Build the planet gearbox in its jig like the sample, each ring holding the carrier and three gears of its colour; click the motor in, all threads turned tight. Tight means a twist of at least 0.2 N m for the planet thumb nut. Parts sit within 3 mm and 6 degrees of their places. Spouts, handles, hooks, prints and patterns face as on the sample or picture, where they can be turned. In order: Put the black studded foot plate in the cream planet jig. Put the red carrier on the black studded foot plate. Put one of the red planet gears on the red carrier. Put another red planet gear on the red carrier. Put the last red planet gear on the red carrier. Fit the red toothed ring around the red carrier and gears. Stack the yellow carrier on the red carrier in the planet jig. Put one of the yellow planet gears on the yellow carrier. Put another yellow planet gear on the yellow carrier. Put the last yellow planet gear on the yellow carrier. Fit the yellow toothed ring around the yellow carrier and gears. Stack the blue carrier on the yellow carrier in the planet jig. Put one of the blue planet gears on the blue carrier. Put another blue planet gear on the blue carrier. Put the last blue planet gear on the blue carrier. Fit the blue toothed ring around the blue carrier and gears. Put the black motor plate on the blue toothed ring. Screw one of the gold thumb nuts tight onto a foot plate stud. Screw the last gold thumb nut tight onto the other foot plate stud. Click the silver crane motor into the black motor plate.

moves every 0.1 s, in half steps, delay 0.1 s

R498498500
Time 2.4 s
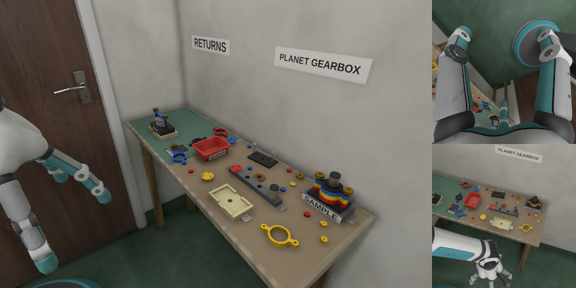C530 R436554306500600500431500573158t500410647i585472647m553573647r447573647l415472647e370419333

B503498499
B509494497
B518488494
B528483491
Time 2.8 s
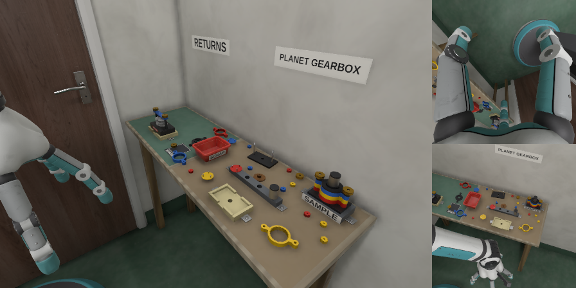C530 R437554306500600500432500573158t500410647i585472647m553573647r447573647l415472647e371419334

B536477489
B543473486
B548469484
B551466483
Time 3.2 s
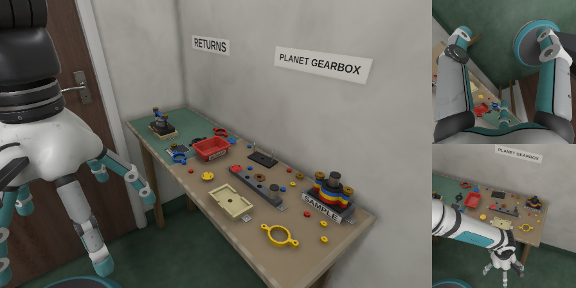C530 R453554306500600500434500575158t500410647i585472647m553573647r447573647l415472647e388419335

B553465483
B554465482
B553466482
B550467483
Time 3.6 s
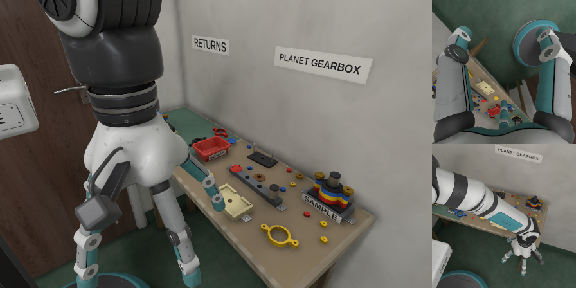C530 R481554303500600500438500579158t500410647i585472647m553573647r447573647l415472647e414419336

B546470485
B540474487
R496498500 B533479489
B525484492
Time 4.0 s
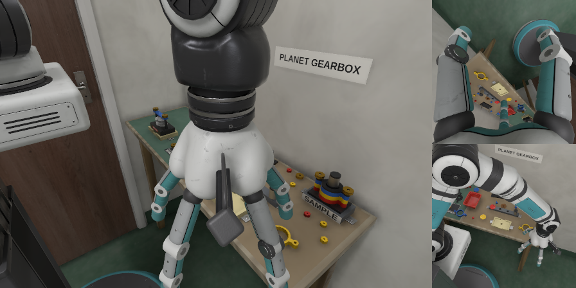C530 R502554300500600500442500581158t500410647i585472647m553573647r447573647l415472647e438419336

B516489495
B507495498
hold
hold
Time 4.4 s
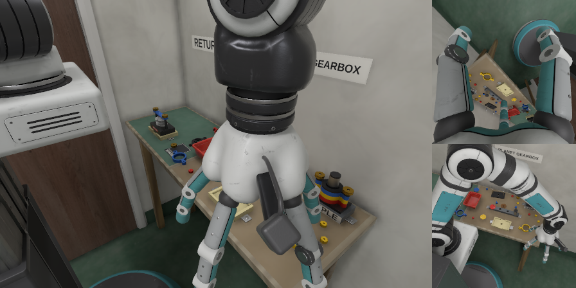C530 R508554299500600500443500582158t500410647i585472647m553573647r447573647l415472647e446418336

hold
hold
hold
hold
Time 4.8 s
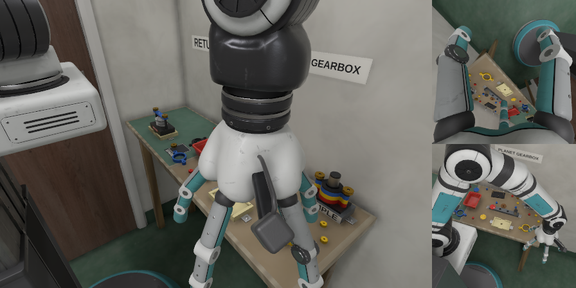C530 R507554299500600500443500582158t500410647i585472647m553573647r447573647l415472647e446419336

hold
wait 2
Re494504503
Re491510505
R498496500e487514508
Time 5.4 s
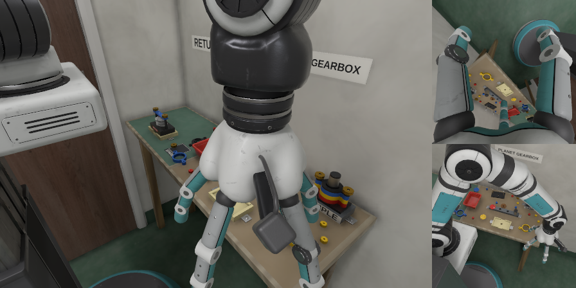C530 R508554299500600500443500582158t500410647i585472647m553573647r447573647l415472647e446419336

Re485516510
Re483520510
Re481524513
Re480528513
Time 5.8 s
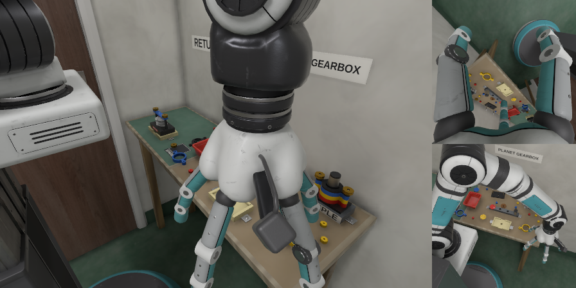C530 R508554299500600500443500582158t500410647i585472647m553573647r447573647l415472647e443422338

Re478530513
Re478532513
Re478532513
Re480534513
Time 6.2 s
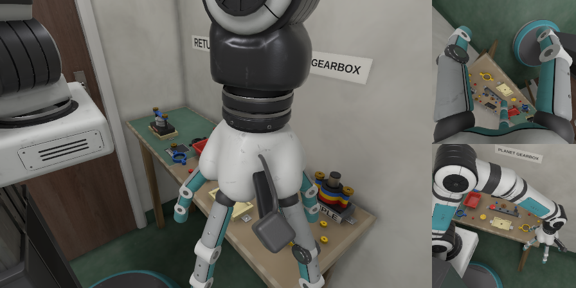C530 R508554299500600500443500582158t500410647i585472647m553573647r447573647l415472647e439429340

Re480534513
Re481536511
Re483534510
Re485532510
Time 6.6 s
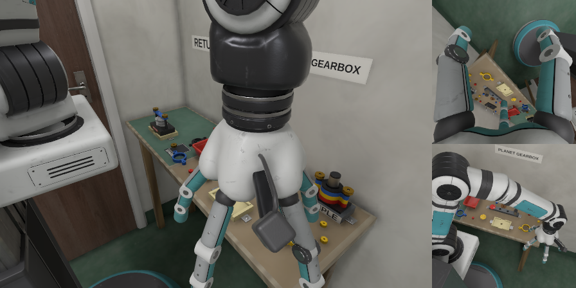C530 R508554299500600500443500582158t500410647i585472647m553573647r447573647l415472647e434436343

R500500500e487528508
Re491522505
Re493516505
hold
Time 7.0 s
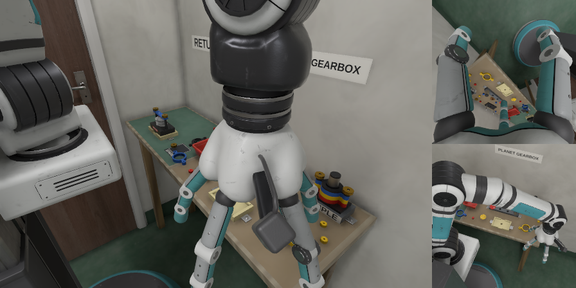C530 R508554299500600500443500582158t500410647i585472647m553573647r447573647l415472647e431442345

Re498508502
hold
hold
hold
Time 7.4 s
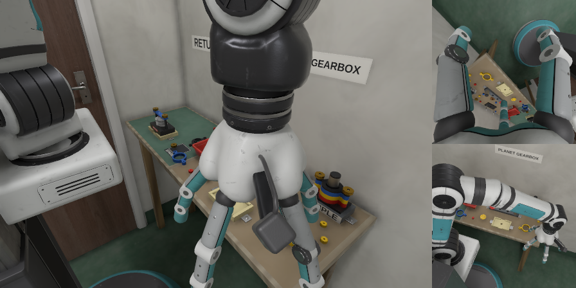C530 R507554299500600500443500582158t500410647i585472647m553573647r447573647l415472647e430444345

hold
E505505
E523526
E549557
E574586
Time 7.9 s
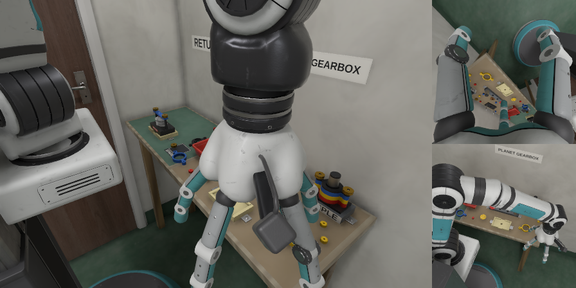C530 R508554299500600500443500582158t500410647i585472647m553573647r447573647l415472647e430444345

E585599
E578591
E554563
hold
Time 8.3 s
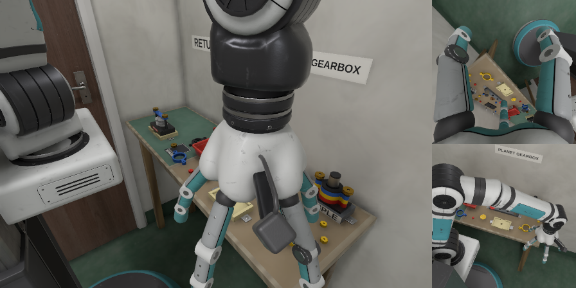C530 R508554299500600500443500582158t500410647i585472647m553573647r447573647l415472647e430444345

hold
hold
hold
hold
hold
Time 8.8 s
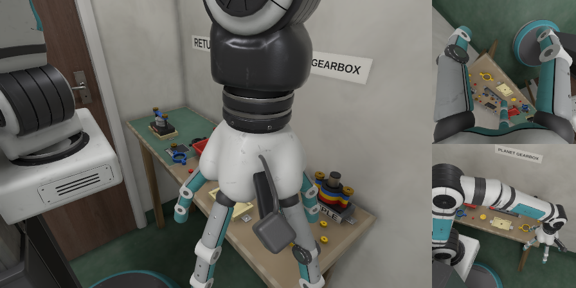C530 R508554299500600500443500582158t500410647i585472647m553573647r447573647l415472647e430444345

hold
Ri503499499l497499499
Ri512496494l488496494
Ri519494489l481494489
hold
Ri513496491l487496491
Ri511497492l489497492
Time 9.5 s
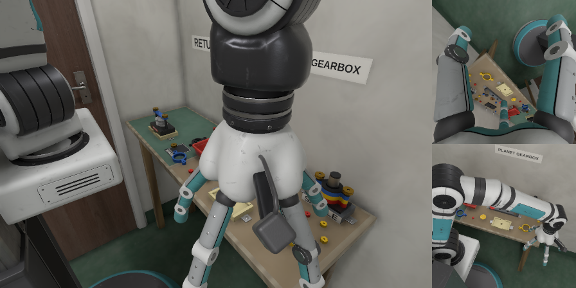C530 R508554299500600500443500582158t500410647i601467638m553573647r447573647l399467638e430444345

Ri508497493l492497493
Ri505498495l495498495
R499500502t500501500m499499500r501499500
R501500504500502500500t500504500m497496500r503496500
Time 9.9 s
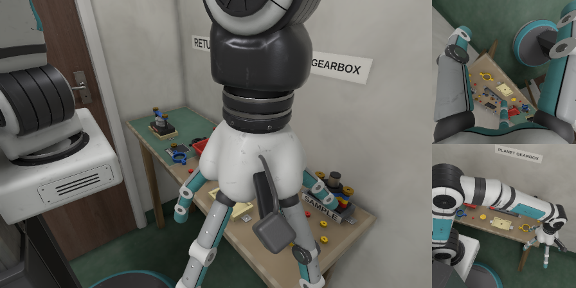C530 R508554299500600500443500582158t500410647i611464630m553573647r447573647l389464630e430444345

R500500506500504500500t500508500m496494500r504494500
R501498515500510500500t500510500m495492500r505492500
R505498525500516500500t500510500m494492500r506492500
R507500536500522500500t500508500m494492500r506492500
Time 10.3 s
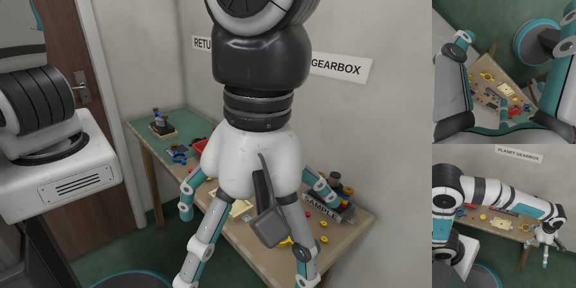C530 R508554300500600500446500584148t500418647i613463629m548566647r452566647l387463629e430444346

R509500543500524500500t500506500m494491500r506492500
R510498547500524500500t500505500m494491500r506491500
R511498550500526500500t500506500m494491500r506491500
R511498550500526500500t500507500m493491500r506491500
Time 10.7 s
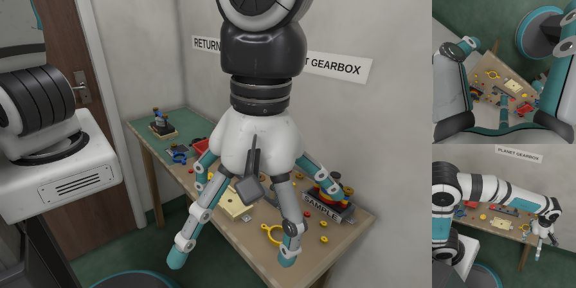C530 R510554309500600500461500592125t500427647i613463629m541556647r459556647l387463629e429443348

R510500547500526500500t500508500m493491500r507491500
R510500547501526498500t500508500m493491500r507491500
R510498547503524499500t500508500m493491500r507491500
R510498547502524501500t500508500m493491500r507491500
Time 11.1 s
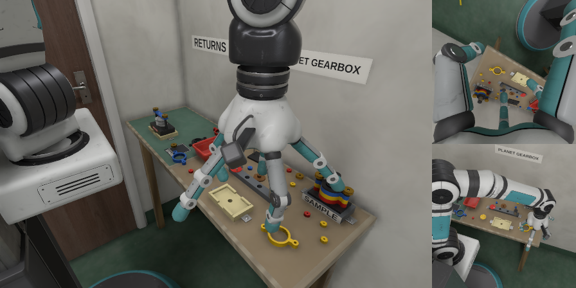C530 R512554320500600499480501598101t500437647i613463629m533545647r467545647l387463629e428443350

R512500548500526500500t500508499m493491496r507491496
R511500550500526500500t500508499m493490492r507490492
R509498549500524500500t500509500m493491489r507491490
R510498547500524500500t500510499m494491489r506492489
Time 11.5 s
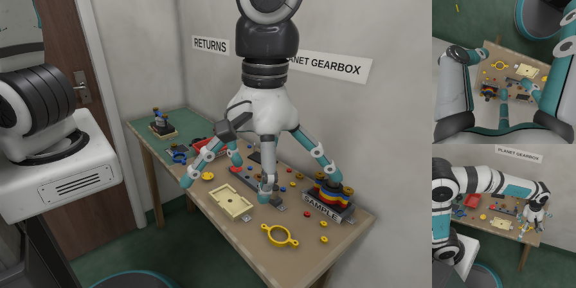C530 R515554329500600499497501600079t500445646i613463629m526535645r474536645l387463629e428443352

R510498547502526501500t500511495m494492493r506492493
R510500547503526499500t500511491m494492497r506492496
R510500547501526498500t500511489m494492499r506491499
R510498547500526500500t500510491m497495499r503495499
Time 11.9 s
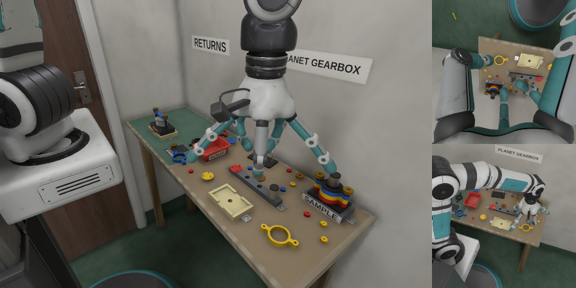C530 R517554340500600500518500598049t500460642i613463629m517523633r483524633l387463629e429443354

R510498547500524500500t500510495m497496500r503496500
R512500546500524500500t500509498m499498500
R512500546502526501500t500507499
R510498547502526501500t500505500
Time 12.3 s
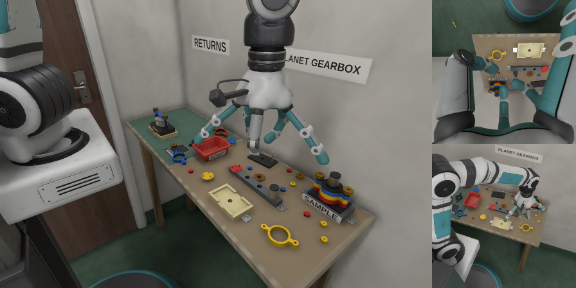C530 R519554350500600499534501594033t500471633i613463629m513518633r487518633l387463629e430443356

R510498547501524498500t500502499m499499499r501499499
R510498547501524498500t500505497i499501502m497496497r503496497l501501502
R510500547500526500500t500502500i500500501m499500500r500500499l500500501
R510500547502526501500t500503498i498501502m498498498r502497498l502501502
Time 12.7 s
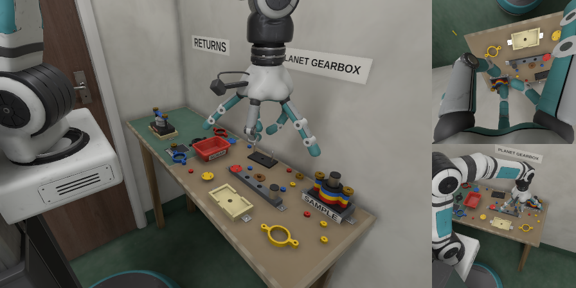C530 R522554361500600500553500585026t500478632i613463629m512516632r488516632l387463629e432443358

R510500547502526501500t500499501i499500500m501502501r499502501l501500500
R510498545500526500500t500499501i501500499l499500499
R510498547500524500500
R508498547501524498500r499501501
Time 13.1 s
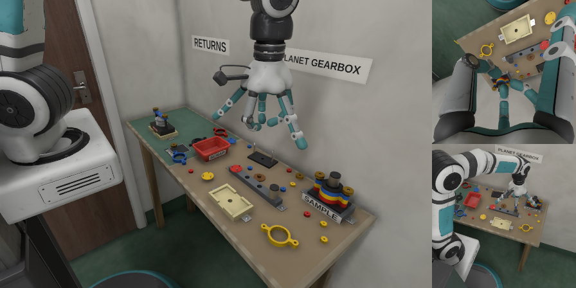C530 R525554372500600499569501573024t500479632i609465633m511516632r489516632l391465633e435444360

R510498545501526498500
R510498545502526501500i503499497l497499497
R510500547502524501500
R510500547500524500500
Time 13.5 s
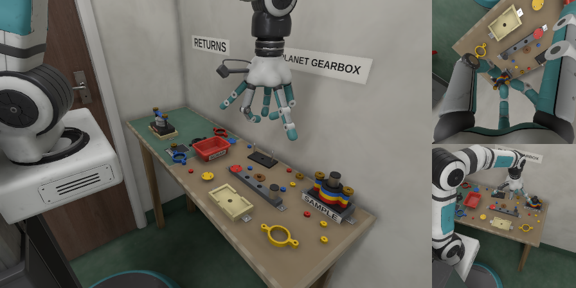C530 R527554382500600500581500558026t500479632i611464631m512517632r488517632l389464631e438445363

R510500547500526500500
R510508545501526498500
R510520545501526498500
R509544545502524501500
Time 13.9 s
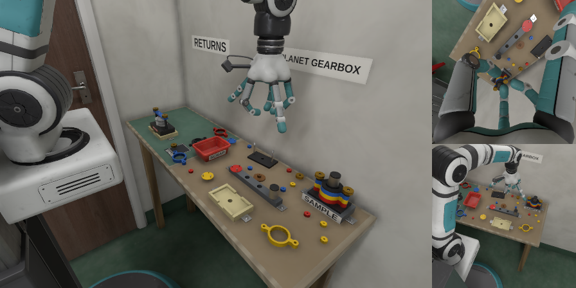C530 R529555391500600499590501544026t500479632i611464631m512517632r488517632l389464631e442447366

R509566545502524501500
R510582545501526498500
R510588547501526498500
R509590545500524500500
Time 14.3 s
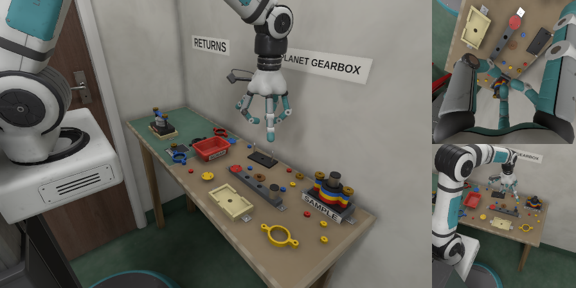C530 R532568403500600499597500524026t500479632i611464631m512517632r488517632l389464631e451452372

R509590543502524501500
R509584539503524499500
R507576532501522498500
R503552522501516498500
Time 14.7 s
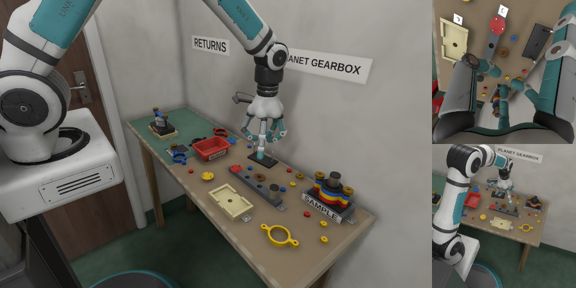C530 R534588413499600500600501506026t500479632i611464631m512517632r488517632l389464631e462461380

R501530511
R501512504501504498500
hold
hold
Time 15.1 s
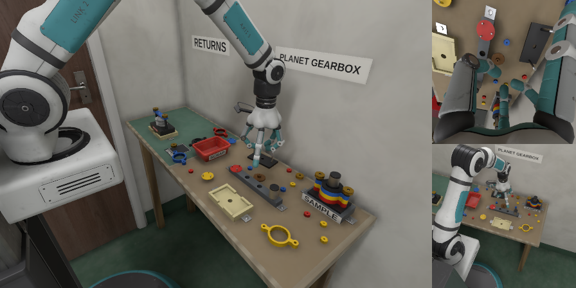C530 R535596416500600500600500498026t500479632i611464631m512517632r488517632l389464631e466465383

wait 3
R497496497
R497496495
hold
hold
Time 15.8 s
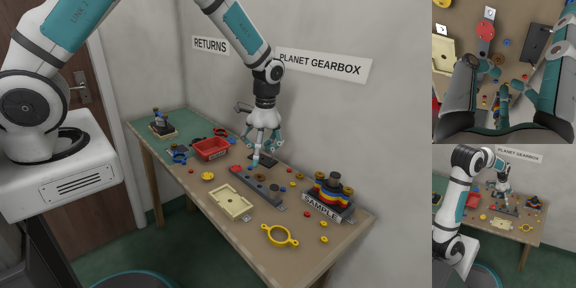C530 R535596416500600500600500497026t500479632i611464631m512517632r488517632l389464631e466465383

hold
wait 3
R499498497497502501500
R501498496494508500500
R504504493485516499500
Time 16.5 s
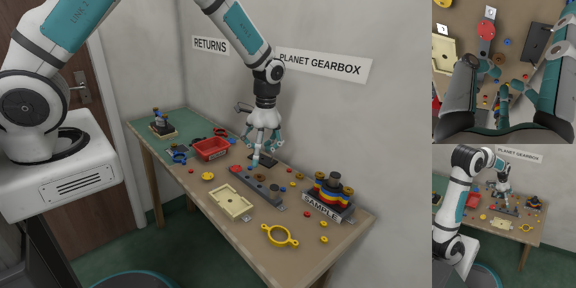C530 R535596415500600498600500496026t500479632i611464631m512517632r488517632l389464631e466465383

R506514487479524500500
R508530482473530500500
R511540480471534499500
R510544482472532495500
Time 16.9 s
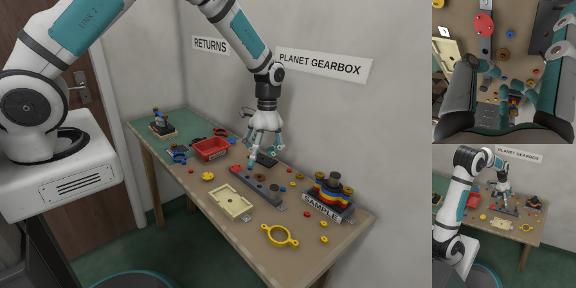C530 R537600412498598482597498478026t500479632i611464631m512517632r488517632l389464631e469470387

R507542485475526494500
R504530489482518496500
R502518494490510497500
R499516496496504499500
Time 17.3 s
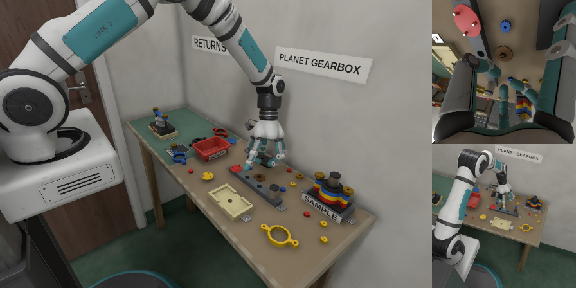C530 R538608410496595468592491463026t500479632i611464631m512517632r488517632l389464631e475479393

R497520497498502499500
R501516498
R501508498
R497502497i502499498
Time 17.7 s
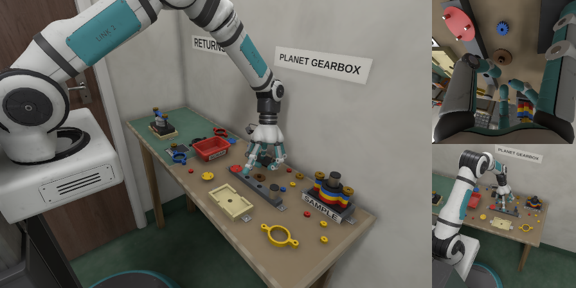C530 R538612409496594466591489461026t500479632i611464631m512517632r488517632l389464631e476482394

R492500498
R484500497i502499498
R476500496i499500500
R472498495i499500500
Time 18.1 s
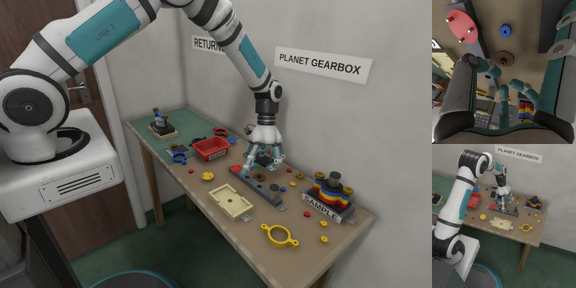C530 R537612409496594466591489461026t500479632i613464629m512517632r488517632l389464631e476482394

R470498495i500499499
R468498494i500499499
R468500496i499500500
R470498496i499500500
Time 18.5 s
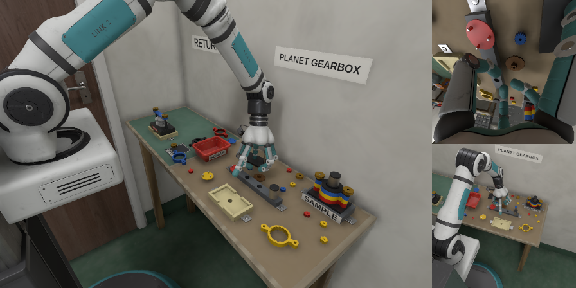C530 R531612408496594466591489461026t500479632i613463628m512517632r488517632l389464631e473478394

R470498495i503499498
R470500488
R474498483i501499500
R480498479i498501502
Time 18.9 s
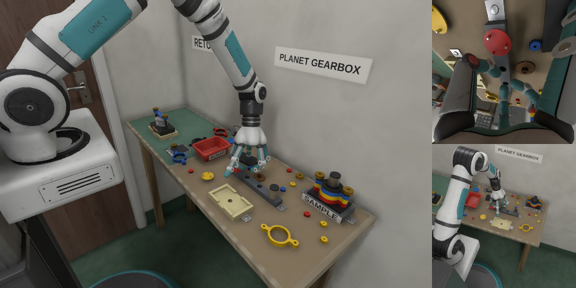C530 R524612407497594466591489461026t500479632i616462626m512517632r488517632l389464631e471475394

R485498481i497501503
R490498484
R495500490
R498498493i498501502
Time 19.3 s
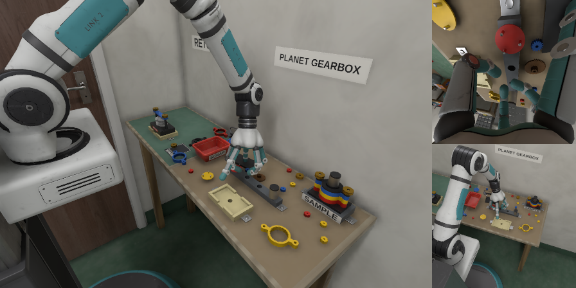C530 R521612404496594466591489461026t500479632i614463628m512517632r488517632l389464631e469473392

R499494496
R501484498
R500476500i499500501
R500482500
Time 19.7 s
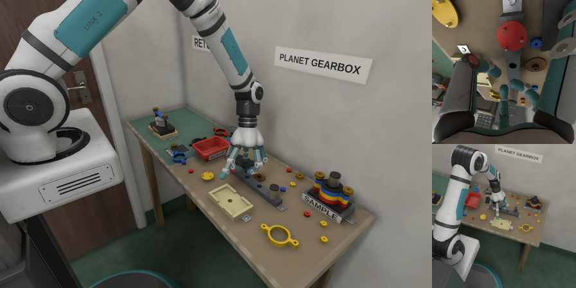C530 R521610403496594466591489461026t500479632i612464630m512517632r488517632l389464631e469472392

Ri500500499
R499498497
hold
hold
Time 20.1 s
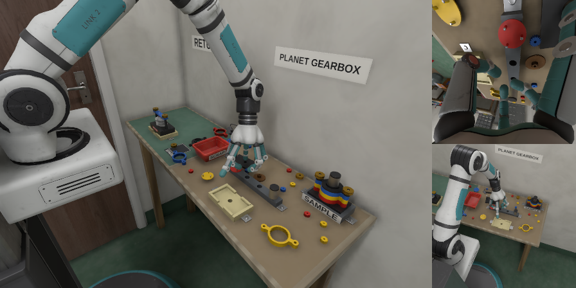C530 R521609404496594466591489461026t500479632i611464630m512517632r488517632l389464631e468471391

R498490499i500500501
R501480503502500501500i499500502
R506478515509498499500i500500501
R514482528515498499500
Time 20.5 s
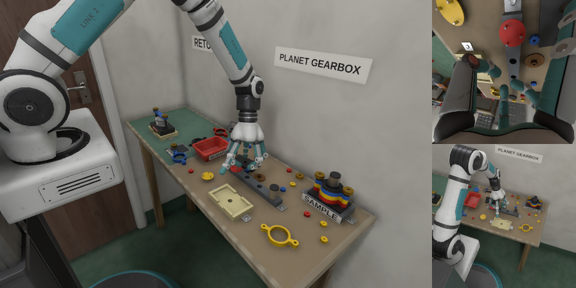C530 R521606404496594467591490461026t500479632i613464629m512517632r488517632l389464631e467470391

R522490547525496500500
R532496563532494498500
R531498565535494497500i501500499
R528498557532496498500
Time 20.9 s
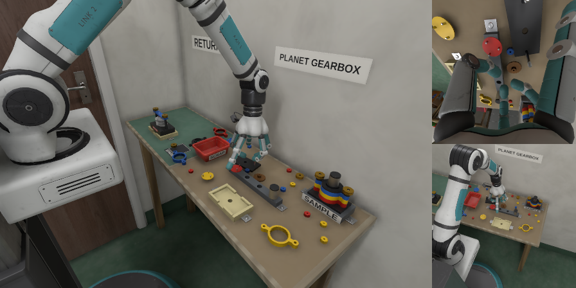C530 R527605416498599485593496463026t500479632i612464630m512517632r488517632l389464631e467469390

R519498538521496499500
R510498520513498498500i502499498
R504498508
hold
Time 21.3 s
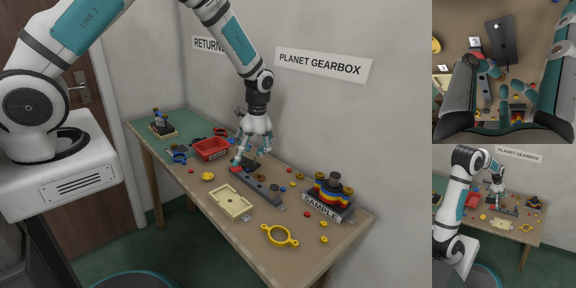C530 R530605424500600499593500464026t500479632i612464630m512517632r488517632l389464631e468470389

Ri500500499
hold
hold
hold
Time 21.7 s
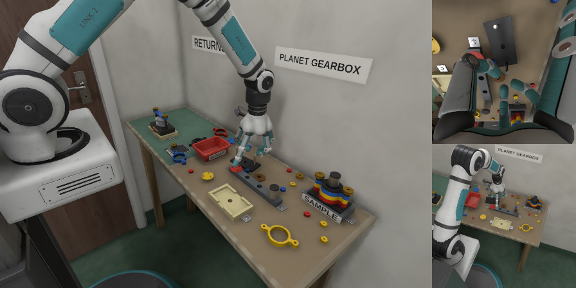C530 R530605424500600500593500464026t500479632i612464630m512517632r488517632l389464631e468470389

Ri500500501
hold
Ri500500501
hold
hold
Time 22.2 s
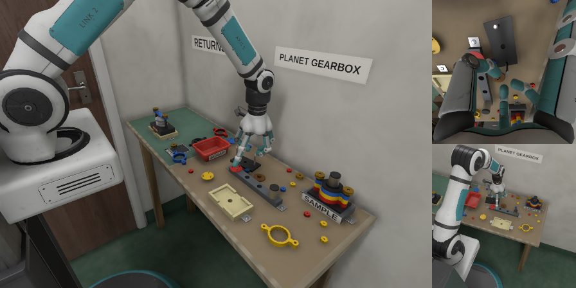C530 R530605424500600500593500464026t500479632i613463629m512517632r488517632l389464631e468470389

Ri501500499
R498502499
R500512500
R500524500i502499498
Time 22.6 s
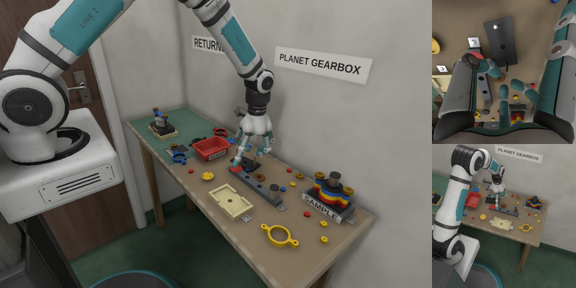C530 R530605424500600500593500464026t500479632i611464631m512517632r488517632l389464631e468470389

R501536503
R501546503
R501548503
R500542500
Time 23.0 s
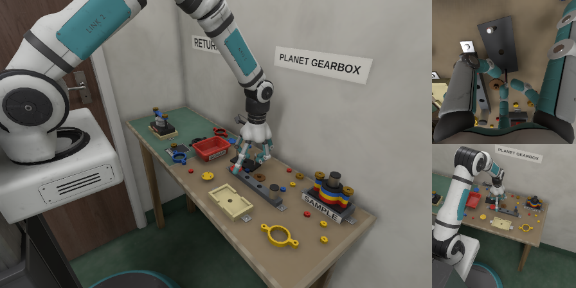C530 R531613425500600499593500464026t500479632i613463629m512517632r488517632l389464631e471474391

R498528499
R499516497t500502500m500499500r501499500
R501508498t500505500m498496500r503496500
R501504498
